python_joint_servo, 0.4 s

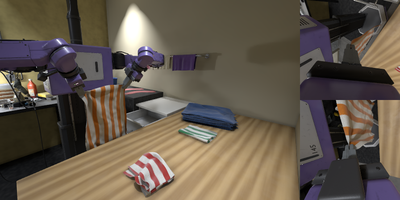R joints 87 60 96 134 -21 -93 18, 261 -82 1105, -53 41 -74, 81 -1 -59, 2. L joints 94 67 91 133 -11 -112 18, 263 157 1105, -57 -25 -78, 81 -2 -59, 2. Torso joints 829. Base. Camera 898 -303 1230, -66 70 -26, 73 69 1
right.servo_j([1.526, 1.039, 1.674, 2.334, -0.373, -1.627, 0.306])
right.gripper.move(0.002)
left.servo_j([1.646, 1.173, 1.581, 2.322, -0.190, -1.956, 0.309])
left.gripper.move(0.002)
torso.move(0.829)
base.move(0.000, 0.000, 0.000)

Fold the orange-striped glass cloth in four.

right.servo_j([1.483, 0.980, 1.632, 2.181, -0.424, -1.658, 0.210])
right.gripper.move(0.004)
left.servo_j([1.571, 1.088, 1.567, 2.164, -0.275, -1.970, 0.226])
left.gripper.move(0.000)
